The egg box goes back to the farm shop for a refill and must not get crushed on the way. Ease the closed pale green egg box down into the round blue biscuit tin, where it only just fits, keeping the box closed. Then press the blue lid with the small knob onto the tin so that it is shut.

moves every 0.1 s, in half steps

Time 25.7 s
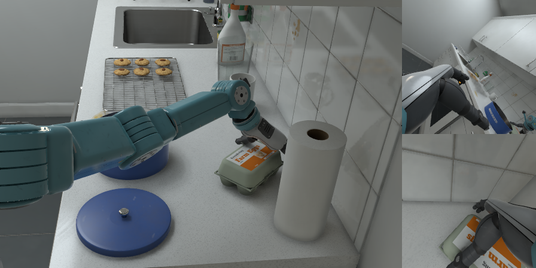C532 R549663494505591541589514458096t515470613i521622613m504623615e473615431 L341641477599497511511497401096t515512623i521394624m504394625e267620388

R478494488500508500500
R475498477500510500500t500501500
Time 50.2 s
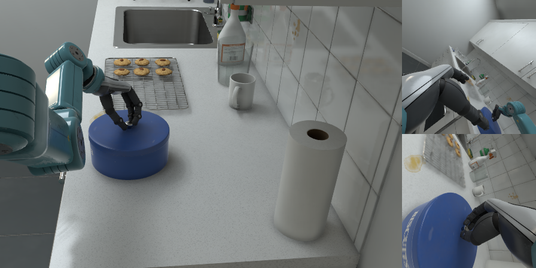C532 R462649503535592482561492579012t515534624i521562625m505560625e443614420 L341619477599497511511497401096t515512623i521394624m504394625e270596387

R501500501
hold
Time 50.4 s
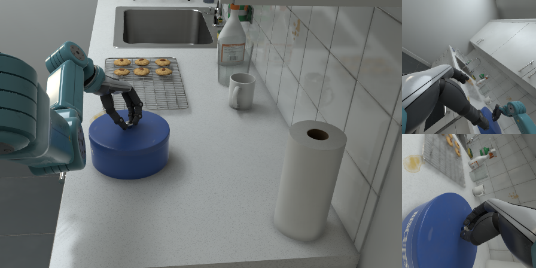C532 R462649503534592482561493579012t515534624i521562625m505560625e443614420 L341619478599497511511496401096t515512623i521394624m504394625e270596387

hold
hold
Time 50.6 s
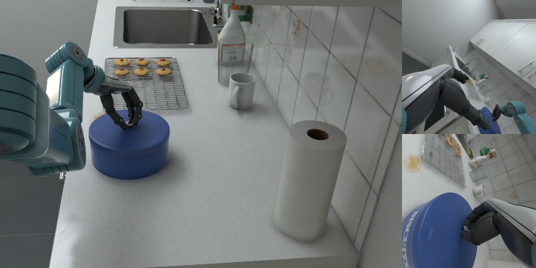C532 R462649503534592482561492579012t515534624i521562625m505560625e443614420 L341619478599497511511497401096t515512623i521394624m504394625e270596387

hold
R500502500499498499500t501512496i499492497m500495498
Rt500504499i500497499m500498499
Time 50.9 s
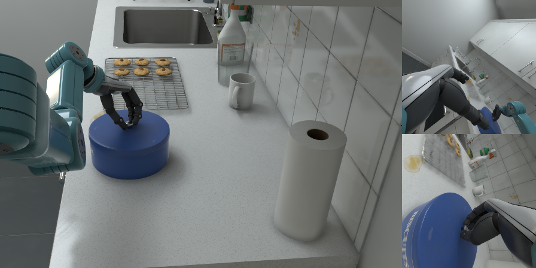C532 R462649503534592482561492579012t515534624i521562625m504560625e443614420 L341619478599497511511497401096t515512623i521394624m504394625e270596387

Rt500499500i500501500m500501500
Ri500501500m500501500
Rt500498500i500502500m500502500
Rt500497500i500502500m500503500
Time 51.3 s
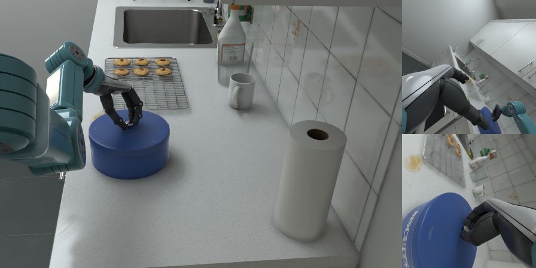C532 R462649503535592482561492579015t515532624i521564625m504561625e443614420 L341619478599497511511497401096t515512623i521394624m504394625e270596387

Rt500493500i500506500m500508500
Rt500489500i500510500m500510500
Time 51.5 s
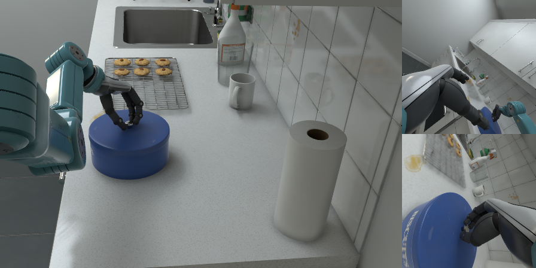C532 R462649503535592482561492579019t515531623i521566625m504565625e443614420 L341619478599497511511497401096t515512623i521394624m504394625e270596387

Rt500488501i500511501
Rt501489501i500505500m500503500
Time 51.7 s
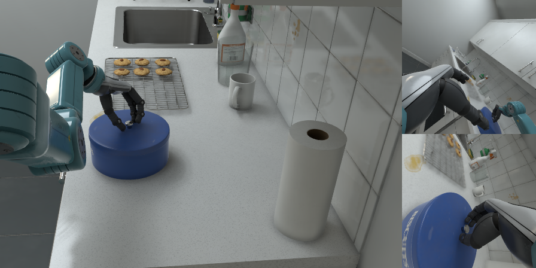C532 R462649503535592482561492579032t514525623i521573625m504571625e443614420 L341619478599497511511497401096t515512623i521394624m504394625e270596387

R499498499t501491501i500499500
R500484497t502492501i500497500
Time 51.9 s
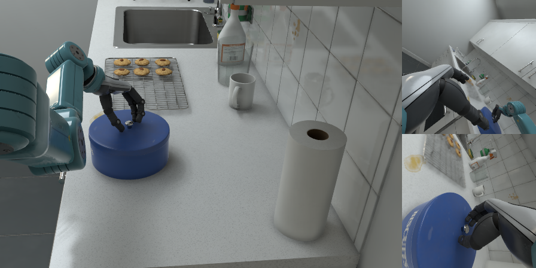C532 R462649503535592482561493579037t514520624i521574625m504572625e443614420 L341619478599497511511497401096t515512623i521394624m504394625e270596387

R500466497
R501440496t500502500
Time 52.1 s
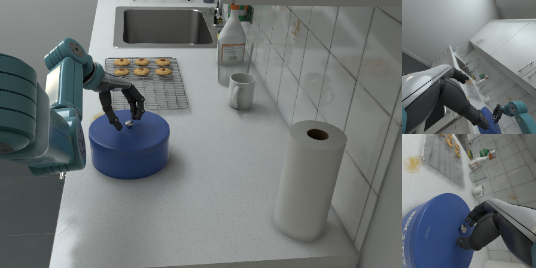C532 R462646502535592482561493579041t516516624i521572625m504572625e443614420 L341619478599497511511497401096t515512623i521394624m504394625e270596387

R502422486t500505500
R504422463t499506500
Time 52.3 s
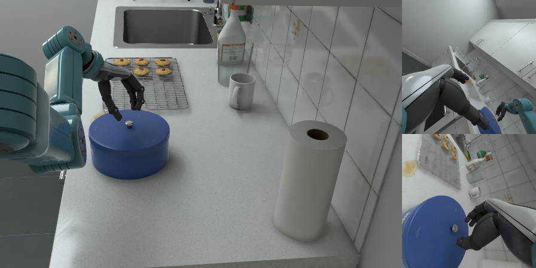C532 R462637501535592483560492579039t515518624i521572625m504571625e443613421 L341619478599497511511497401096t515512623i521394624m504394625e270596387

R505432445
R506440440
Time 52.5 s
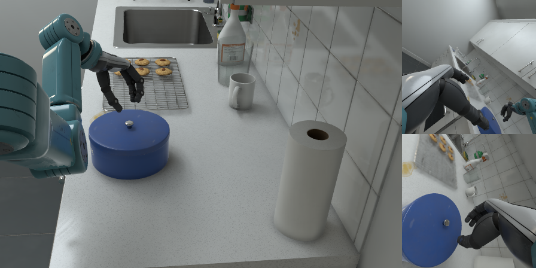C532 R463630496534592483560492579035t515521624i521572625m504571625e444615419 L341619478599497511511497401096t515512623i521394624m504394625e270596387

R507448444
R505460456
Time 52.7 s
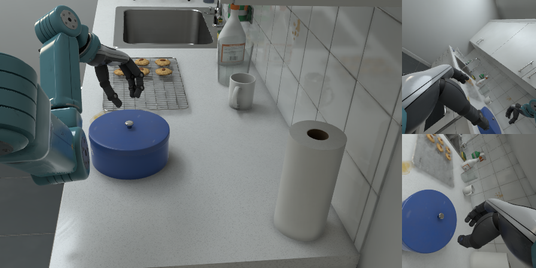C532 R463624489535592483560492579035t515522624i521572625m504571625e445617417 L341619478599497511511497401096t515512623i521394624m504394625e270596387

R503474470
R501486484
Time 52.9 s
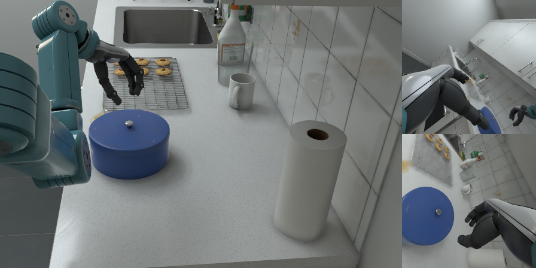C532 R464621486535592483560492579035t515522624i521572625m504571625e446618416 L341619478599497511511497401096t515512623i521394624m504394625e270596387

hold
hold
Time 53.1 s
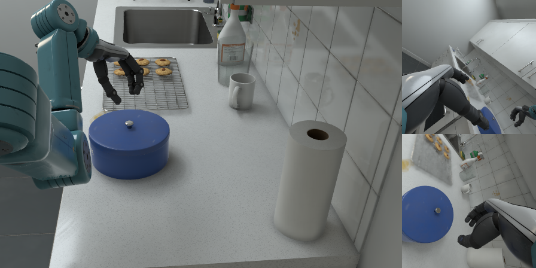C532 R464620485535592483560492579035t515522624i521572625m504571625e446618416 L341619478599497511511497401096t515512623i521394624m504394625e270596387

hold
hold
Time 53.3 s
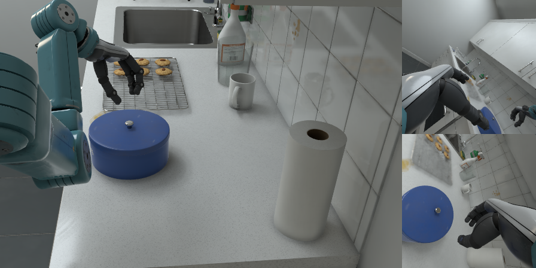C532 R464620485535592482561492579035t515522624i521572625m504571625e446618416 L341619478599497511511497401096t515512623i521394624m504394625e270596387

hold
hold
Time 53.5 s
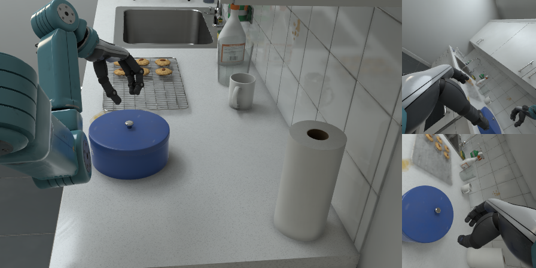C532 R464620485535592482561492579035t515522624i521572625m504571625e446618416 L341619478599497511511497401096t515512623i521394624m504394625e270596387

hold
hold
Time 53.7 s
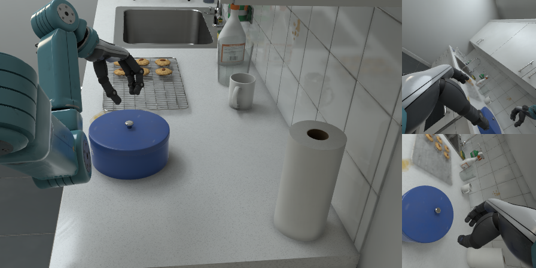C532 R464620485535592482561493579035t515522624i521572625m504571625e446618416 L341619478599497511511497401096t515512623i521394624m504394625e270596387

hold
hold
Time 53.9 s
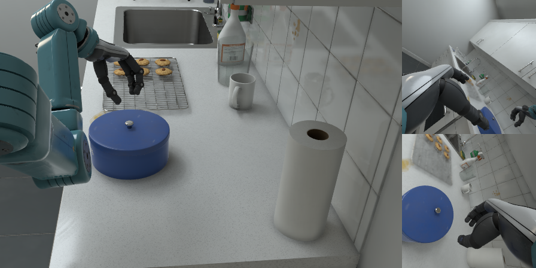C532 R464620485535592482561493579035t515522624i521572625m504571625e446618416 L341619478599497511511497401096t515512623i521394624m504394625e270596387

done
